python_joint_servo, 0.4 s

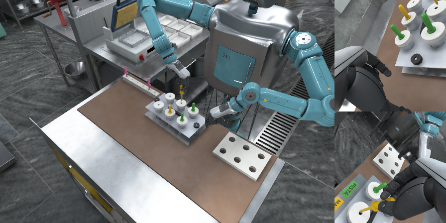R joints -54 133 53 118 129 -38 -44, 384 -125 1074, 0 0 -100, 0 100 0, 4, tips 16 37 124, 21 54 125, 4 57 126. L joints 72 49 -77 124 56 -62 32, 425 105 1003, 0 0 -100, -70 71 0, 46, tips 15 -5 125, 15 -88 126, 6 -43 74. Torso joints 365. Base. Camera 1057 377 1798, -51 -45 -73, -65 76 -2
right.servo_j([-0.947, 2.319, 0.918, 2.062, 2.253, -0.670, -0.776])
right.gripper.move(0.004)
right.move_thumb(0.016, 0.037, 0.124)
right.move_index(0.021, 0.054, 0.125)
right.move_middle(0.004, 0.057, 0.126)
left.servo_j([1.249, 0.847, -1.344, 2.166, 0.981, -1.085, 0.557])
left.gripper.move(0.046)
left.move_thumb(0.015, -0.005, 0.125)
left.move_index(0.015, -0.088, 0.126)
left.move_middle(0.006, -0.043, 0.074)
torso.move(0.365)
base.move(0.000, 0.000, 0.000)

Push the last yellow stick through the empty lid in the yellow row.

right.servo_j([-0.921, 2.284, 0.887, 2.127, 2.178, -0.591, -0.758])
right.gripper.move(0.000)
right.move_thumb(0.015, 0.042, 0.123)
right.move_index(0.021, 0.052, 0.125)
right.move_middle(0.004, 0.054, 0.124)
left.move_index(0.015, -0.089, 0.126)
